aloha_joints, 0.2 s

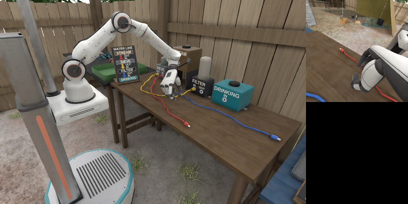R joints 14 46 82 -63 95 147, 579 -302 75, 13 -38 -92, -97 -23 -4, 16, tips 24 40 155, 25 93 156, 9 62 106, -14 57 93, -31 55 84. Torso joints 527. Base. Camera -156 -961 579, 55 69 -48, 78 -63 -1
[0.248, 0.802, 1.433, -1.092, 1.657, 2.561, 0.12, 0.024, 0.040, 0.155, 0.025, 0.093, 0.156, 0.009, 0.062, 0.106, -0.014, 0.057, 0.093, -0.031, 0.055, 0.084, 0.527, 0.000, 0.000, 0.000]

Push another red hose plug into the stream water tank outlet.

[0.324, 0.846, 1.384, -1.129, 1.711, 2.588, 0.12, 0.024, 0.040, 0.155, 0.025, 0.093, 0.156, 0.009, 0.062, 0.106, -0.014, 0.057, 0.093, -0.030, 0.055, 0.084, 0.527, 0.000, 0.000, 0.000]
